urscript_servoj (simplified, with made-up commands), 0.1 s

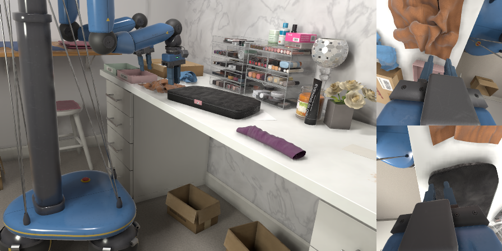R joints -9 -6 111 0 -101 -94, 405 -163 830, 7 1 -100, 97 23 7, 24. L joints -20 -8 115 -3 -98 -71, 398 115 843, 16 0 -99, -99 -1 -16, 30. Torso joints 707. Base. Camera -310 -1421 1126, 51 80 -32, 85 -52 6
right: servoj([-0.1629, -0.1113, 1.9441, -0.0032, -1.7603, -1.6366])
right: rq_move(190)
left: servoj([-0.3422, -0.1436, 2.0101, -0.0518, -1.7137, -1.2320])
left: rq_move(173)
set_torso([0.707])
set_base([0.000, 0.000, 0.0000])

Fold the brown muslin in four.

right: servoj([-0.2931, -0.0878, 1.9211, -0.0057, -1.7869, -1.4982])
left: servoj([-0.3295, -0.1397, 1.9992, -0.0415, -1.7308, -1.2427])
set_base([0.000, 0.000, 0.0001])
